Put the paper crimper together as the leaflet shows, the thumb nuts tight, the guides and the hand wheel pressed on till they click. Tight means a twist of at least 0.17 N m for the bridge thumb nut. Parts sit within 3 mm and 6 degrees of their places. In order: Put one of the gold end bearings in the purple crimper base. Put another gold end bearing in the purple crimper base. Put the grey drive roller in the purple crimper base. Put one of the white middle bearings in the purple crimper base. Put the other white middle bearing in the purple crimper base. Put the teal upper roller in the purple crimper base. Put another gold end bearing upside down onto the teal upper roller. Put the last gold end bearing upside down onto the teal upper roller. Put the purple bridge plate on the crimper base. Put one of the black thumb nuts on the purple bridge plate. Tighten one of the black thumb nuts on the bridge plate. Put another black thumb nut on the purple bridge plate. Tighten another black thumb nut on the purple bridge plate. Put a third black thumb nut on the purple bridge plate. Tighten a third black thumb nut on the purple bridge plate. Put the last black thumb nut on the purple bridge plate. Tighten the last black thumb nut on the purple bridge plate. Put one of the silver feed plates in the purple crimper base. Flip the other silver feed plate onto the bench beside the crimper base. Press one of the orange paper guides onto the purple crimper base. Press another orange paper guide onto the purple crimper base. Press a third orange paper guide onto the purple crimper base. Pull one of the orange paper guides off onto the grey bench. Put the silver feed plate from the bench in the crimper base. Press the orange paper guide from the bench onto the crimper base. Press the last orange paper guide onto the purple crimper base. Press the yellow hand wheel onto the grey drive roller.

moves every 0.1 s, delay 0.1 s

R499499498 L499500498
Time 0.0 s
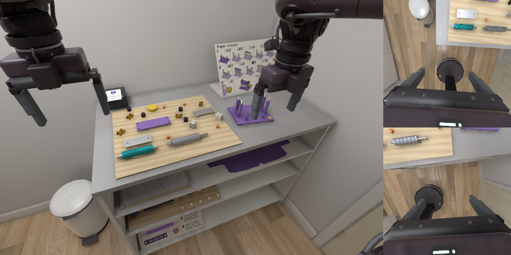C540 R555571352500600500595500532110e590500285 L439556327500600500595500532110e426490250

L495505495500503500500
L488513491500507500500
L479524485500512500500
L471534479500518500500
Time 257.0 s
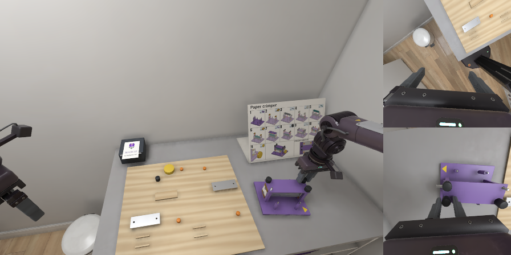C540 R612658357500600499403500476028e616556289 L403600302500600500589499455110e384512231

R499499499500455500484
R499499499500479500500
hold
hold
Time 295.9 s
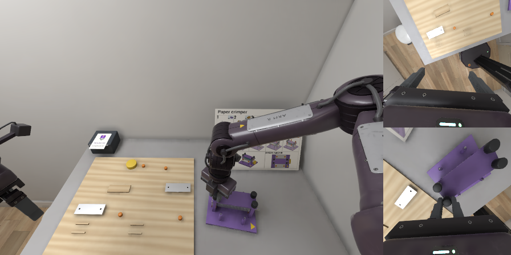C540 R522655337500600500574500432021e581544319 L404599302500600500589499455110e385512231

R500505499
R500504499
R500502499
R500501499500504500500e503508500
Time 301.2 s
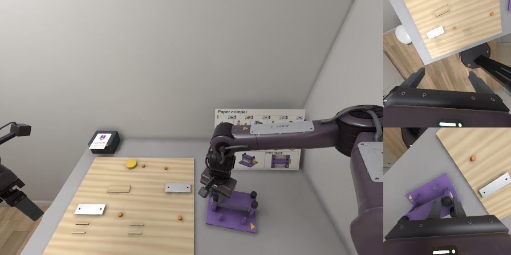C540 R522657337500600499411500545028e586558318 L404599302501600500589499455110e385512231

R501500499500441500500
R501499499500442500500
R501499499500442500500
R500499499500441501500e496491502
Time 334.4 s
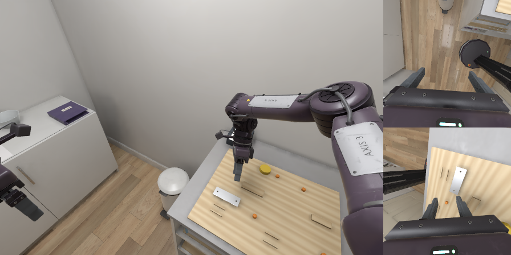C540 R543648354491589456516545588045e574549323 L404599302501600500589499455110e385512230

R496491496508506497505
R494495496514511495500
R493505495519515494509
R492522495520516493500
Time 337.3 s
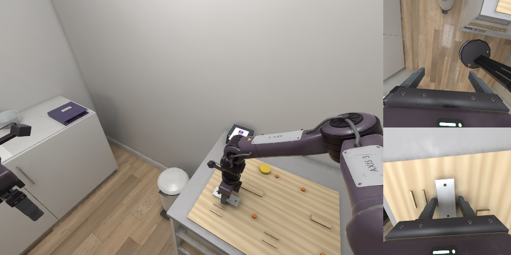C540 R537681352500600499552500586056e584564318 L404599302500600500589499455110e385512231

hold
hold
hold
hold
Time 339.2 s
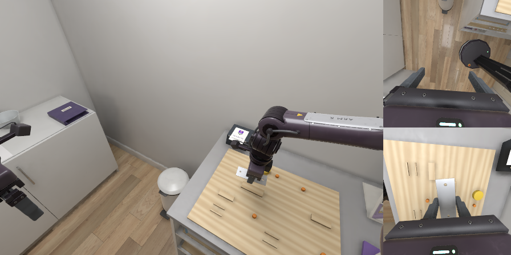C540 R561647355505598517539482590041e607550301 L404599302501600500589499455110e385512231

R558498506513490494500
R556498506512491495500
R552498505512492495500
R539498503509493496500
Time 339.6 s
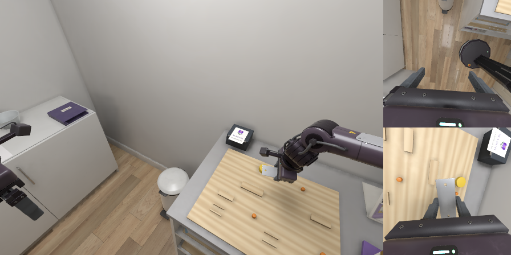C540 R586647358508593537524462590041e621556279 L403599302500600500589499455110e384512231

R525497502506495497500
R511498501
hold
hold
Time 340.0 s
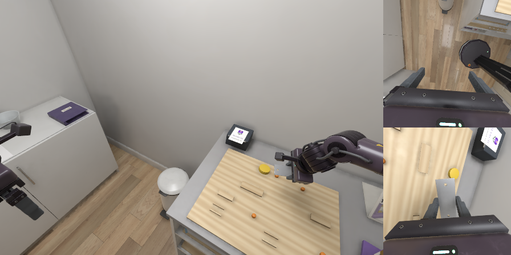C540 R595647359509589544517455588041e624559267 L403599302500600500589500455110e384512232

hold
R500499498501500500500
hold
B499500497
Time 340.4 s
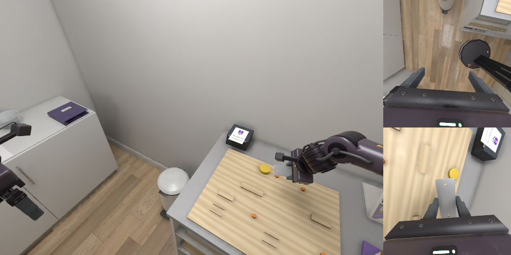C540 R596647359509589544517455588041e625559266 L403599302500600500589499455110e385512231

B496500487
B493501473
B489501459
B485502447
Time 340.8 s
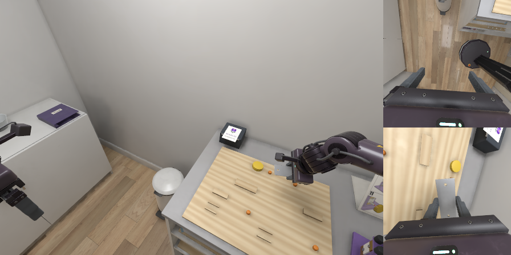C540 R596647359510589544517455588041e624559268 L404599302501600499589499455110e385512229

R501498497 B483502438
B482502432
B481502429
R498499500 B480502428
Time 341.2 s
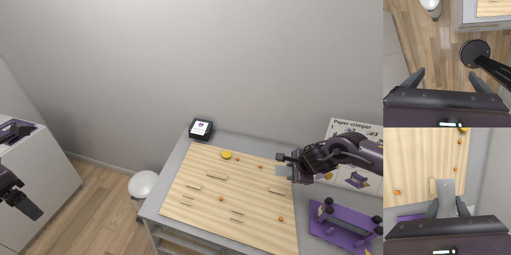C540 R595647359509589545517455587041e623559270 L403599302500600500589500455110e384512229

B481502431
B483502437
B485502445
B488502455
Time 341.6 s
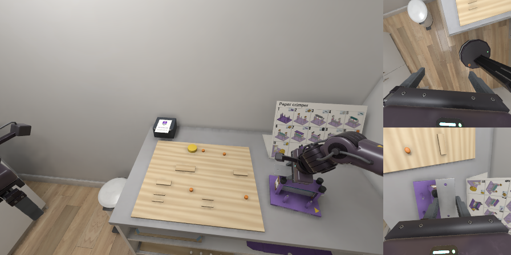C540 R595647359509589545517455587041e623559270 L403599302500600500589500455110e384512230

B491501468
B495500482
hold
hold
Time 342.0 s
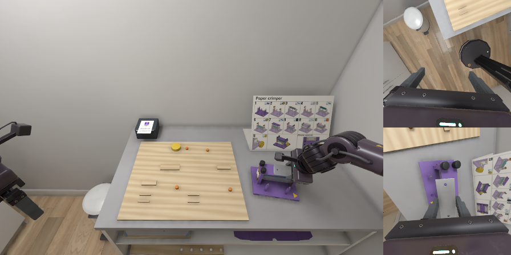C539 R595647360509589545517454587041e624559268 L403599303500600500589500455110e384512232

hold
hold
hold
R498506499
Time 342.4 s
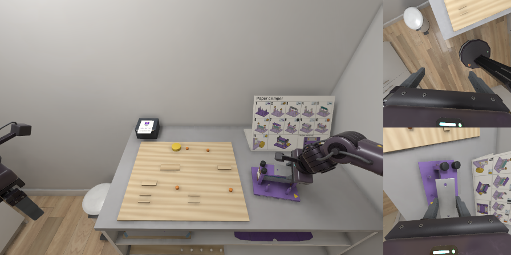C540 R595647359509589544517455588041e625559266 L403599302500600499589499455110e385512231

R495514501500499500500
R494516502
R495513501501499500500
R497507499
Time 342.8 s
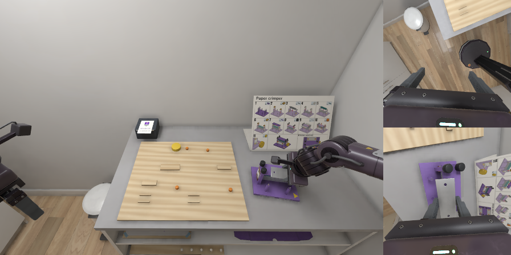C540 R593653360509589544516455588041e624558270 L403599302500600500589500455110e385512231

hold
hold
hold
hold
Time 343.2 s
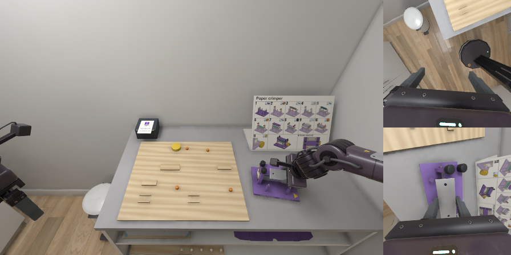C540 R593654360509589545516454587041e624558271 L403599302500600500589500455110e385512231

hold
hold
R500499499
hold
hold
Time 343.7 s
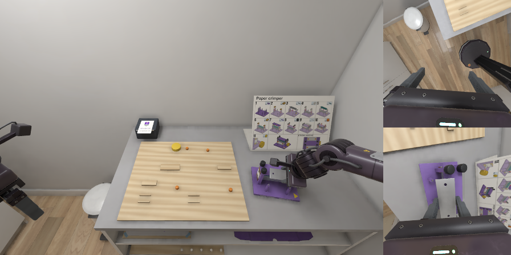C540 R593654360509589545516454587041e624558271 L403599302500600500589499455110e385512231

hold
R498506493
R496513487500500499500
R495518485
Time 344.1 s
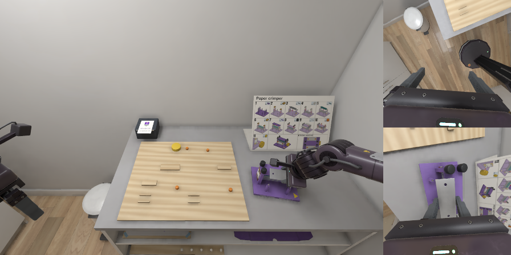C540 R593655359509589545516454587041e624558271 L403599302500600500589499455110e385512231

R496519487
R498518494
R500514502
R500509504499500500500
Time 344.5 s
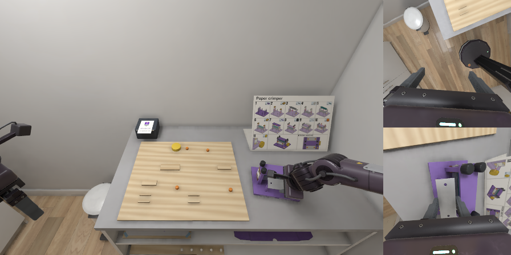C540 R592664355510589545515454587041e623558273 L403599302500600500589499455110e385512231

R500505503
R500502501
R500501499
R500502498
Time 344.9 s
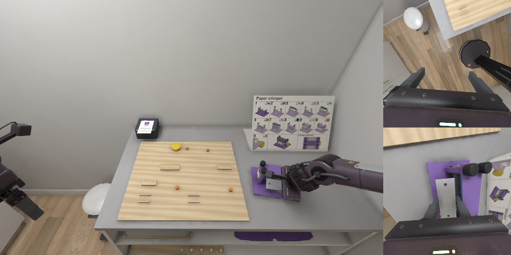C540 R592667357510589544515455588041e622558277 L403599302500600500589499455110e385512231

R499502499
hold
hold
R500499499
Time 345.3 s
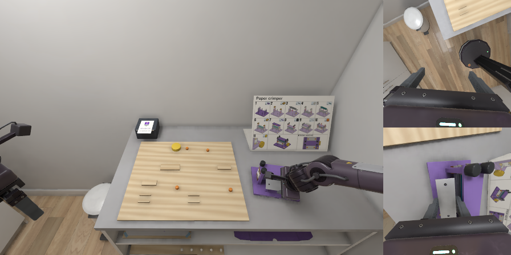C540 R592668357509589544515455588041e621558278 L403599302500600500589500455110e385512231

hold
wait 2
R500499498
R500498498
hold
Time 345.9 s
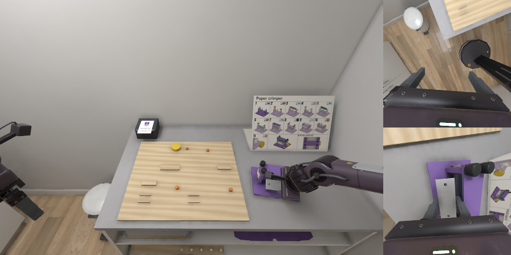C540 R592668357509589544515455588041e621558278 L403599302500600500589499455110e385512231

hold
hold
R500499498501500500510
R500499498501500500504
hold
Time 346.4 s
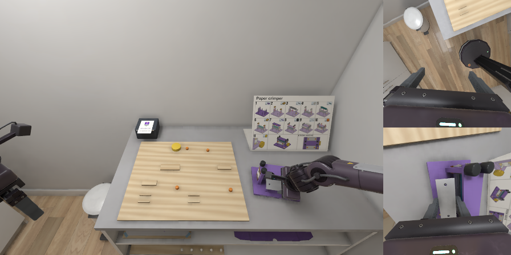C540 R592668357509589545515454588041e622558277 L403599302500600500589499455110e385512231

R499499499
hold
hold
hold
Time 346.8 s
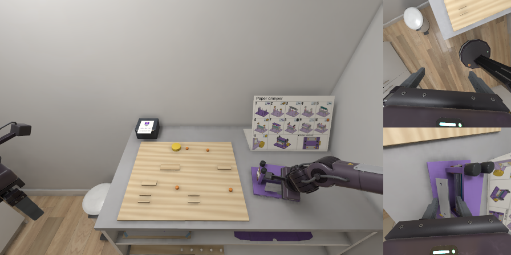C540 R592668357509589545515454588045e622558278 L403599302500600500589499455110e385512231

hold
R499494496
R498485491
R498474490
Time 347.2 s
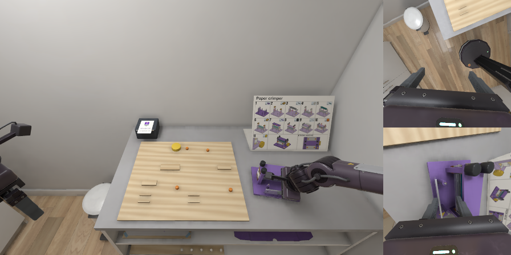C540 R592667356509589545515454588045e622558276 L403599302500600500589499455110e385512231

R499465492
R493462496498498500497
R483462500495494500497
R468472504491488500500
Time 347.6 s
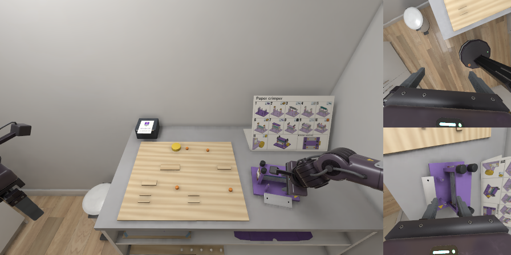C540 R590654354509589544514455588045e624558267 L403599302500600500589500455110e384512232

R452491507488482500500
R444508508485479500493
R445518506484478498500
R448524505485478497497
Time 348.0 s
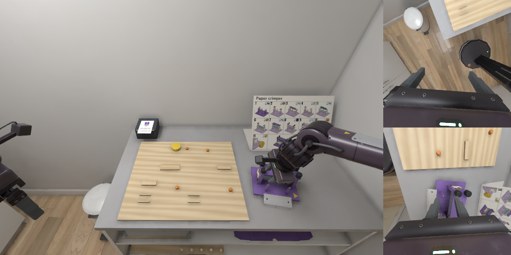C540 R572649356499596529492471595035e619556284 L403599303500600500589500455110e385512232

R451528504486479497500
R455530503488481497500
R459532503489483497500
R470532502492488498500
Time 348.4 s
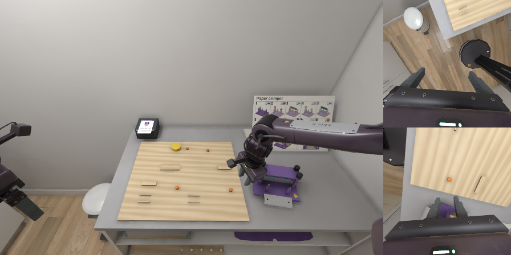C540 R551661359498600507461493592032e600557308 L404599302500600500589500455110e385512231

R486529501497494499500e471513517
R498520499500499500497e486506507
Re496504502
R501500498
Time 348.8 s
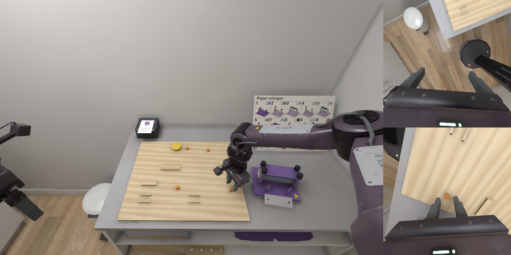C540 R543674359500600499450501587032e588561316 L404599302501600500589499455110e385512230

R501499499
hold
hold
hold
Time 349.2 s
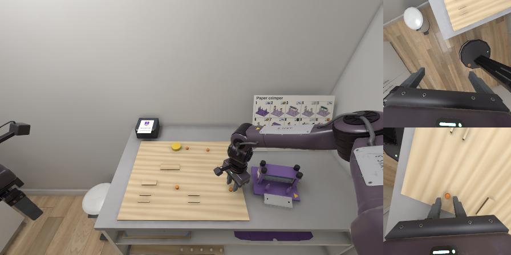C540 R543673360500600500451500587029e587561317 L404598302500600500589499455110e385512231

hold
hold
hold
hold
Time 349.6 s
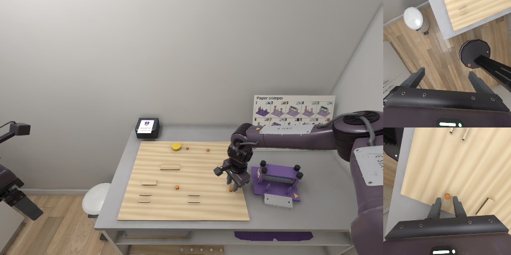C540 R543673360500600500451500587029e587561317 L404598302500600500589499455110e385512231

hold
R500500500
hold
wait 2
R501506499
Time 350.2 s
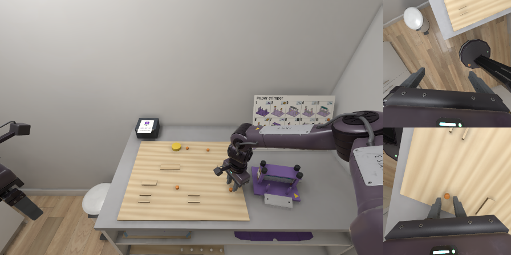C540 R543674360500600500451500587029e587561317 L404598302500600500589499455110e385512230

R501513500
R501515499500499500500
R500512499
R500507499
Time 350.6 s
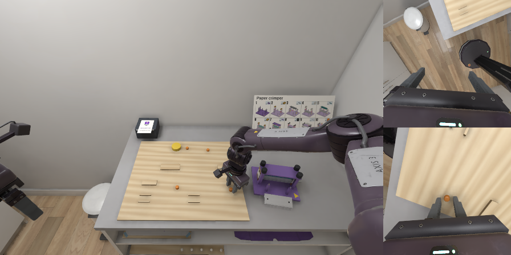C540 R544678360500600500450500587029e586564317 L404598302500600500589499455110e385512231

hold
hold
R500499498500500500479
hold
hold
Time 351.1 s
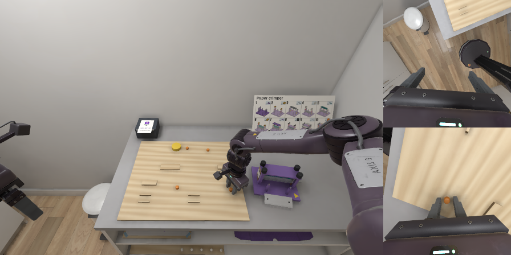C540 R544680360500600500450500587029e585565318 L404598302500600500589499455110e385512231

hold
hold
hold
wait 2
R501485499
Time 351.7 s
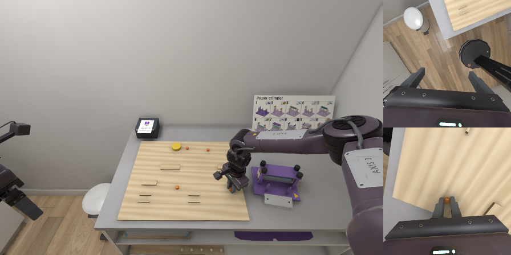C540 R544680360500600500450500587015e585565317 L404598302500600500589499455110e385512231

R503470499
R510457499500497500500
R520451497500492500500e522474488
R533453495500486500500
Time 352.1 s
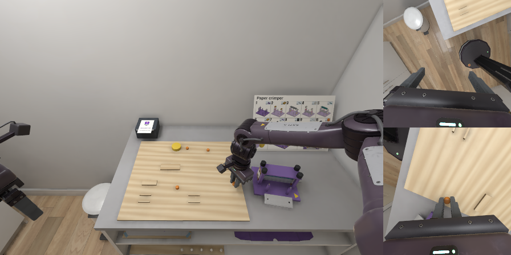C540 R547666360500600500447500585015e590560315 L404598302501600500589499455110e385512230

R543460494499482500500
R550468494499480500500
R554474495500478500500
R557482494500476500500
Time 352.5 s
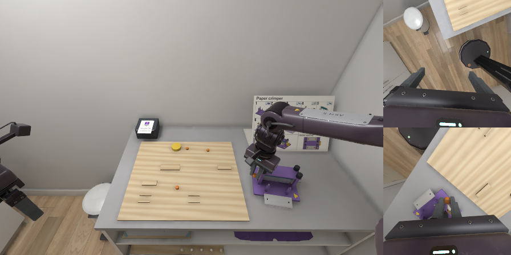C540 R566650358499600500426500567015e604552305 L403599302500600500589499455110e385512231

R558489493500474499500
R559495493500474499500
R557501494500475499500
R545516494500480499500
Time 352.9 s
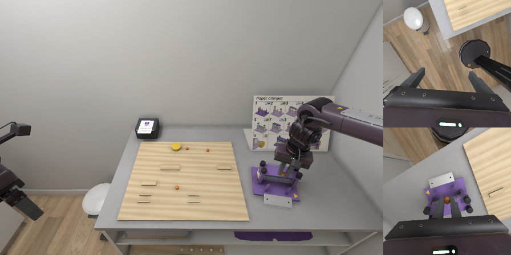C540 R592647356500600500406500534015e615552291 L403599302500600500589499455110e385512231

R531529496500486499500
R516532498500493500500
R504527499
R498514499
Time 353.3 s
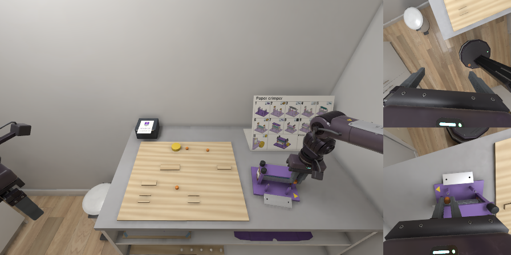C540 R603659355500600499402500518015e615555290 L403599302500600500589500455110e384512231

R498503499
hold
hold
hold
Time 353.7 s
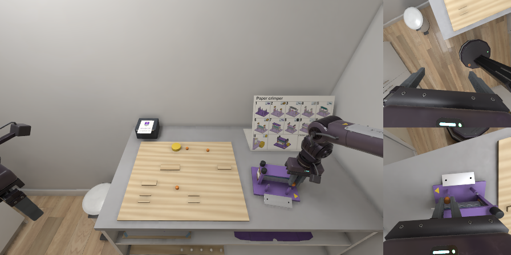C540 R603661355500600499402500518015e615555291 L403599302500600500589499455110e385512231

hold
hold
R498498499
hold
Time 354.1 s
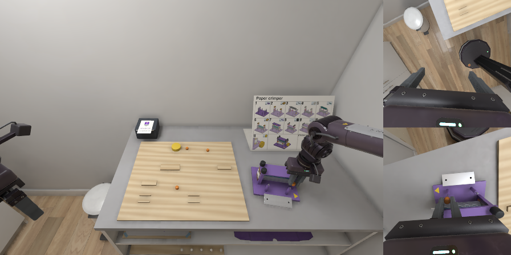C540 R603661355500600499402500518015e615555291 L403599302500600500589499455110e385512231

hold
hold
hold
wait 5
R500504499
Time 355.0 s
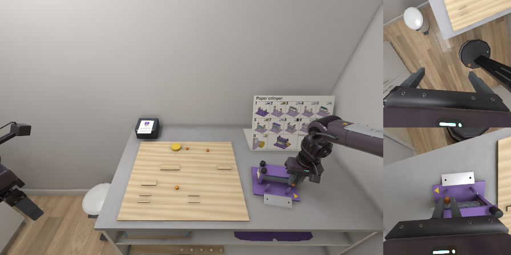C540 R603661355500600499402500518015e615555291 L403599302500600500589499455110e385512231

R500508499
R499507499
R499505498501500499500
R499504499
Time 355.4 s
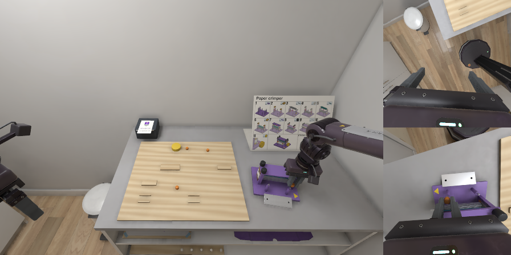C540 R603664355500600499402500518015e614556292 L403599302500600500589499455110e385512231

R499504498
R499503498
R500502499
R500504499
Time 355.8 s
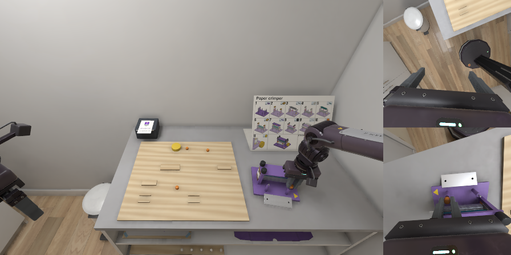C540 R603666355501600500402500518015e614556293 L403599302500600500589499455110e385512231

R500506498
R499504498
hold
hold
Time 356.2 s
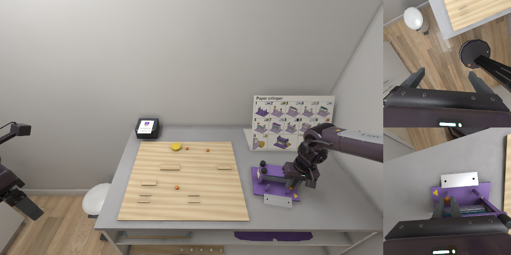C540 R603668355501600500402501518015e613557293 L403599302500600500589499455110e385512231

R500502498
R500505498
R500507498
R500508498
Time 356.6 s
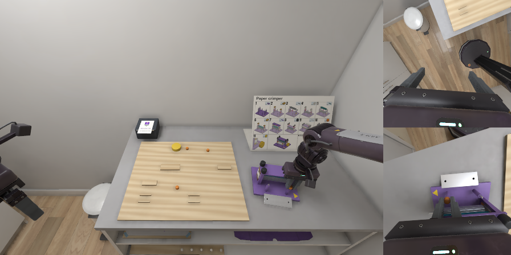C540 R603668356501600501402500518015e613557294 L403599302500600500589499455110e385512232

hold
hold
R500505498
R500501498
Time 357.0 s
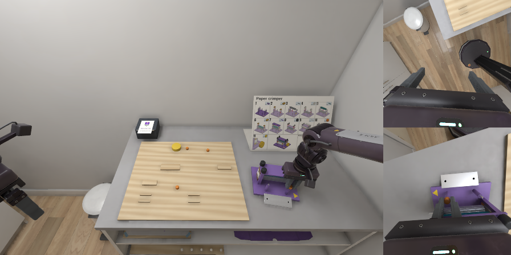C539 R603668356501600501402501518015e613557295 L403599303501600500589499455110e385512232

R500498498
R500496498
hold
hold
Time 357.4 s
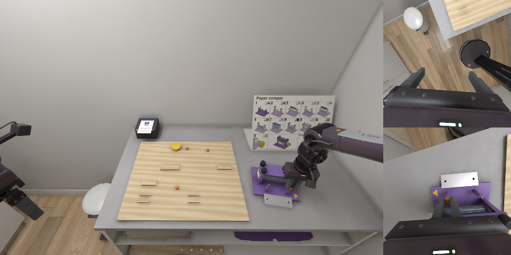C540 R603668355500600500402500518015e613557293 L403599302500600499589499455110e384512231

R499496498500500500500
hold
R499496498500500500510
hold
hold
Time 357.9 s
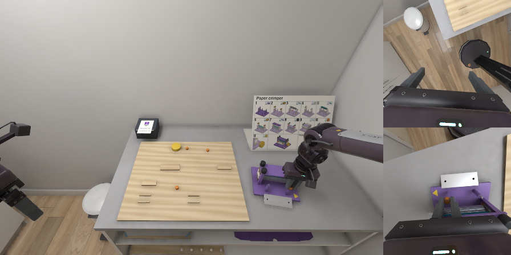C540 R602668355500600500402500518015e613557292 L403599302500600500589499455110e384512230

hold
R500497499
R500486499
R499471499
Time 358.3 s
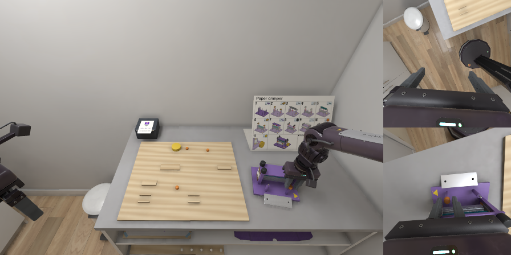C540 R603667355500600500402500518025e614557293 L403599302500600500589499455110e385512231

R495456499
R488450499500499500500
R468466500
R448487501499498500500
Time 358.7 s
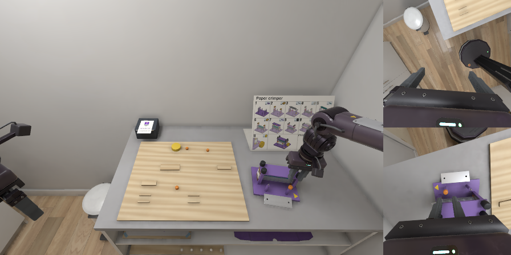C540 R600650355500600501401500517025e617555287 L403599302500600500589499455110e384512231

R439498503499497499500
R437500504500497500503
R438502502500498500500
R439503501500498500500
